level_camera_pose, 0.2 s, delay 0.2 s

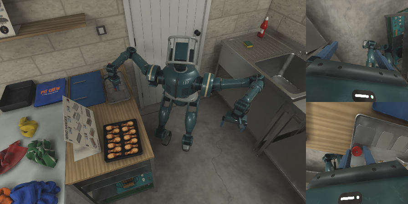R -369 1018 1114, -1 100 1, -70 -1 72, 37. L 447 972 651, 0 100 0, -95 0 32, 110. Base. Camera 1998, -4 73 68, 100 6 0
R408754529499600501430499572037 L612743413500600500405500532110 B500500500

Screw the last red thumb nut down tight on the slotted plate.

R408755529499600501400499493037
